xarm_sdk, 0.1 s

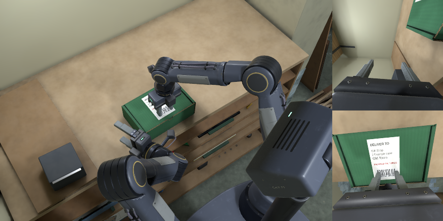R 521 -60 87, 0 0 -100, 0 -100 0, 40. L 489 139 162, 95 27 -14, -13 -4 -99, 80. Base. Camera -108 377 1239, 45 -32 -83, -58 -81 -1
right.set_servo_cartesian([521.2, -59.9, 87.1, 180.0, -0.1, 0.2])
right.set_gripper_position(309)
left.set_servo_cartesian([488.9, 138.8, 162.0, -97.9, 0.0, -74.4])
left.set_gripper_position(616)
base.move(0.0, 0.0, 0.0)

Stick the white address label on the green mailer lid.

right.set_servo_cartesian([521.7, -62.7, 102.1, 180.0, 0.0, 0.2])
right.set_gripper_position(618)
left.set_servo_cartesian([489.7, 138.9, 161.6, -97.9, 0.0, -74.4])
base.move(0.1, 0.0, 0.0)
